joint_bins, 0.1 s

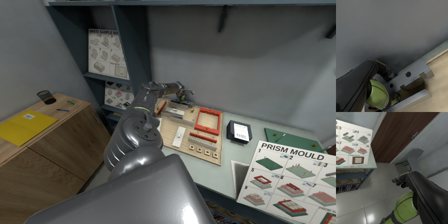R joints 128 92 -82 125 -85 97 -147, 331 -377 1211, 0 0 -100, 100 1 0, 96, tips 15 -12 123, 21 106 124, 4 106 125, -13 107 122, -28 104 102. L joints 52 69 -70 45 72 -36 32, 470 716 841, -1 0 -100, -69 -72 0, 25, tips 15 -26 124, 24 -67 125, 7 -67 125, -10 -42 56, -22 -42 51. Torso joints 456. Base. Head 66 43. Camera 56 78 1430, 30 67 -68, 91 -41 0

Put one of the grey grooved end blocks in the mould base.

128 129 128 128 128 128 127 255 128 128 128 128 128 128 128 128 128 128 128 128 128 128 128 128 129 128 130 127 127 129 29 128 128 128 128 128 128 128 128 128 128 128 128 128 128 128 128 128 128 128 128 128
